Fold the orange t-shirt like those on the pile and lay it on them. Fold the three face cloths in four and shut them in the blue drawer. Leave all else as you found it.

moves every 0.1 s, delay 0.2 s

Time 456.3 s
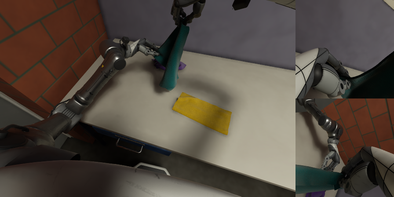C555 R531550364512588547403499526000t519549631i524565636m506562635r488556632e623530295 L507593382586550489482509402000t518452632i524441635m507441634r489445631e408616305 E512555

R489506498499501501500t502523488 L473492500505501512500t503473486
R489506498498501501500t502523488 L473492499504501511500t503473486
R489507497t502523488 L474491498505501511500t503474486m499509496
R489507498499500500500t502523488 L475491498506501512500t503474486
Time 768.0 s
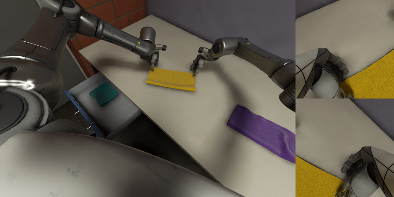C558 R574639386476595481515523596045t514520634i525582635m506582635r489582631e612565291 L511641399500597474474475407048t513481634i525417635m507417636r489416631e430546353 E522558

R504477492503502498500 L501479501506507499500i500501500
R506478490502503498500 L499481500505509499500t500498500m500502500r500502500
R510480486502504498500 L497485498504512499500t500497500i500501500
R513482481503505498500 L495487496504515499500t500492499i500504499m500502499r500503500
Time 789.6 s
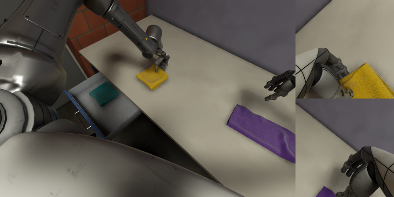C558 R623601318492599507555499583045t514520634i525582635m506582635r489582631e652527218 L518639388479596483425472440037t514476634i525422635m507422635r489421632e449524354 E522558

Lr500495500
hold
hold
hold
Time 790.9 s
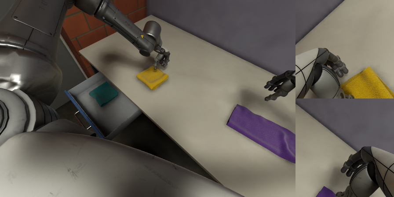C558 R623602318492599507555499583045t514520634i525582635m506582635r489582631e651527218 L516630387486598489425482437051t513483634i525415635m507416635r489415632e431525353 E522558

L467504470509497488500
L468506470509497488500
L473510475507498490500
L480515481505499492500
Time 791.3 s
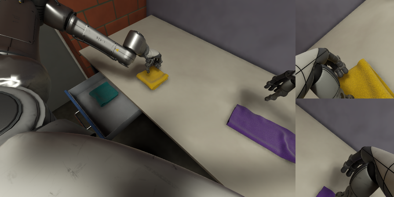C558 R624601318492599507555499583045t514520634i525582635m506582635r489582631e652528218 L505629376502600503426503433051t513483634i525415635m507416635r489415632e404540345 E522558

L488520487504500495500e483528488
L492523491503500496500e493525493
L496522495
L498518498
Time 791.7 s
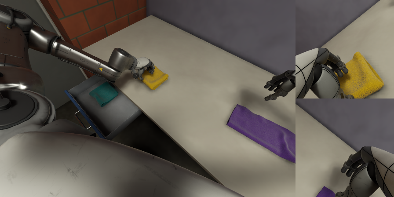C558 R624601318492599507555499583045t514520634i525582635m506582635r489582631e652528218 L498636370511599512428516433051t513483634i525415635m507416635r489415632e395552339 E522558

L500514499
L500512499
L499509498
L499504499
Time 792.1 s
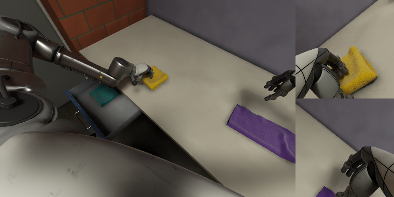C558 R624602318492599507556499583045t514520634i525582635m506582635r489582631e652528218 L497644369513598512428517433051t513483634i525415635m507416635r489415632e395558338 E522558

L499502499m500499500
hold
hold
hold
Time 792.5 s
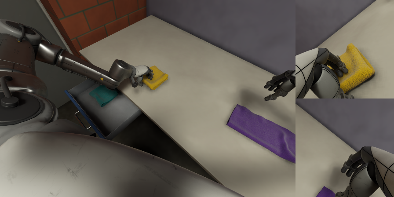C558 R624602318492599507556499583045t514520634i525582635m506582635r489582631e652528218 L497645369513598512428518433052t513483634i525415635m507415635r489415632e395559338 E522558

L500500500t500498500i500502500m499501500r500502500
L501499500t500497500i500501500r500504500
L501499500t501490499i500505500m500502500r500505500
L500500500t500498500i500502500r500502500
L500500501t500497500i500505500m500504500r500504500
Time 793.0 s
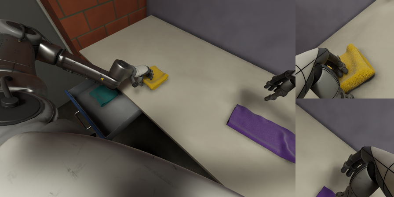C558 R624602318492599507556499583045t514520634i525582635m506582635r489582631e652528218 L498645370513598512428518433046t514479634i525417635m506417635r489418632e395559338 E522558

Lt500498501i500505500m500504501r500505500
L501500500m500504500r500505500
L501500500t501496500i500505500m500504500r500505500
Lt501496500i500505500m500505500
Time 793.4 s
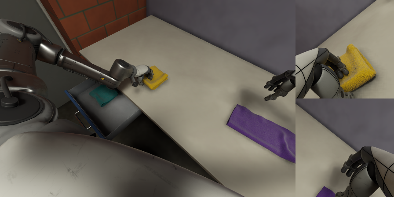C558 R624602318492599507555499583045t514520634i525582635m506582635r489582631e652528218 L498645370513598512428518433038t514476634i525421635m506421635r489422632e395559338 E522558

L500500500t501495500i500505500r500505500
L500500500i500505500m500504500
L500500500t501495500i500506500m500505500r500505500
L500500500i500506500
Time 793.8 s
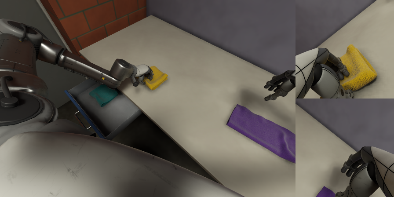C558 R624602318492599507556499583045t514520634i525582635m506582635r489582631e652528218 L499645371513598512428518433029t515471635i525426636m506426635r489428632e396559339 E522558

L501500500t501495500i500507500m500505500r500505499
L501501500t501495500m500505500
L500501500t501494500i500507499m500505500r500505500
L500501500m500505500r500504500
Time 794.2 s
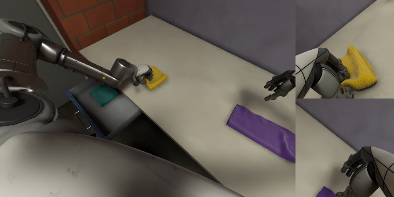C558 R624602318492599507556499583045t514520634i525582635m506582635r489582631e652528218 L499645371513598512428518433020t516467635i525431636m507431636r489432631e396559339 E522558

L500501500t501494499i500507499m500506499r500505500
L500501500t501494499m500506499
L500501500t501493498i499504499m500502499r500505500
L500501500t502485495i499508497m500504498
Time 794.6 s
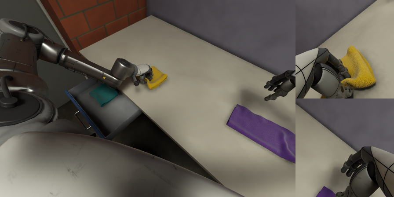C558 R624602318492599507556499583045t514520634i525582635m506582635r489582631e652528218 L499645371513598512428518433015t516466635i525435636m507434636r489436632e396559339 E522558

Lt502477492i498512495m499506497r500504500
Lt502478492i498512495
Lt502480493i498511496
Lt502481493
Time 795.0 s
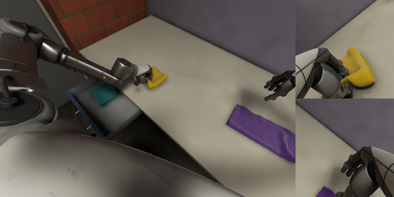C558 R624602318492599507555499583045t514520634i525582635m506582635r489582631e652528218 L500645371513598512428518433007t517459634i525437635m506436635r489440632e397559339 E522558

Lt502481493
Lt502481493
Lt502481493
Lt502481493
Lt502481493
Lt502481493m500506498
Lt502481493
Lt502481493
L497500498t502481493i498512496
L494498496t502481493
L489497493t502481493
L485496490t502481493r500502499
L482496488t502481492
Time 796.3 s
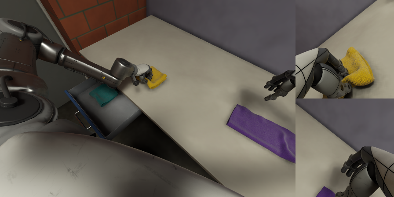C558 R624602318492599507555499583045t514520634i525582635m506582635r489582631e652528218 L498644370513598512428518433006t517459634i524437636m506436635r489440632e394558338 E522558

L481498487500499500500t502481492i499513495
L480499486t502481492e486494490
L478500485500499500500t502481493
L476499484t502481493
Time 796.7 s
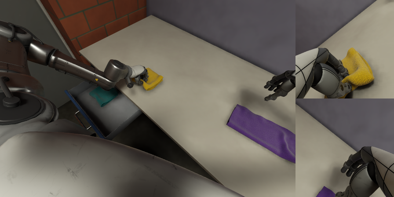C558 R624602318492599507555499583045t514520634i525582635m506582635r489582631e652528218 L489643365513598512429518432006t517459634i525437635m506436635r489441632e388556333 E522558

L475500483500499500500t502481493
L475500483t502481493
L476500483499499500500t502481493m500507498
L478500482499499500500t502481493
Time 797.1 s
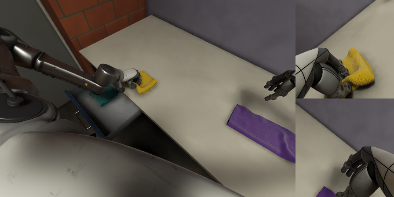C558 R624601318492599507555499583045t514520634i525582635m506582635r489582631e652528218 L480643359513598513430518431006t517459634i526437635m506436635r489441632e379554326 E522558

L480500483500499500500t502480492
L480501482t502480492r500502500
L480502482501500499500t502480492e489494486
L481503482501501499500t502480492
